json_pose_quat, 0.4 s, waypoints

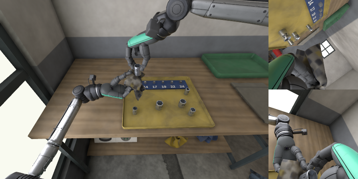R 505 -16 237, 0 0 -100, 55 84 0, 18, tips 15 27 124, 23 60 125, 6 61 125, -10 43 56, -22 42 51. L 512 5 192, 6 -67 74, -7 74 67, 0, tips 13 -37 125, 19 -51 126, 3 -49 125, -12 -47 122, -28 -49 109. Base. Head -1 39. Camera 127 -1 489, 71 -1 -70, -1 -100 0
{"right": {"position": [0.505, -0.016, 0.237], "rotation": [0.002, 0.287, 0.958, 0.001], "gripper": 0.018, "thumb": [0.015, 0.027, 0.124], "index": [0.023, 0.060, 0.125], "middle": [0.006, 0.061, 0.125], "ring": [-0.010, 0.043, 0.056], "little": [-0.022, 0.042, 0.051]}, "left": {"position": [0.512, 0.005, 0.192], "rotation": [0.931, 0.361, 0.017, 0.047], "gripper": 0.000, "thumb": [0.013, -0.037, 0.125], "index": [0.019, -0.051, 0.126], "middle": [0.003, -0.049, 0.125], "ring": [-0.012, -0.047, 0.122], "little": [-0.028, -0.049, 0.109]}, "base": [0.000, 0.000, 0.000], "head": [-0.011, 0.681]}

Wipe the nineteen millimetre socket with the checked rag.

{"right": {"position": [0.505, -0.015, 0.235], "rotation": [-0.002, 0.628, 0.778, 0.006], "gripper": 0.003, "thumb": [0.017, 0.053, 0.115], "index": [0.021, 0.048, 0.120], "middle": [0.006, 0.052, 0.122]}, "left": {"position": [0.508, 0.005, 0.196], "rotation": [0.927, 0.359, 0.038, 0.103], "thumb": [0.016, -0.058, 0.118], "index": [0.020, -0.039, 0.121], "middle": [0.004, -0.044, 0.123], "little": [-0.028, -0.050, 0.109]}, "head": [-0.012, 0.678]}
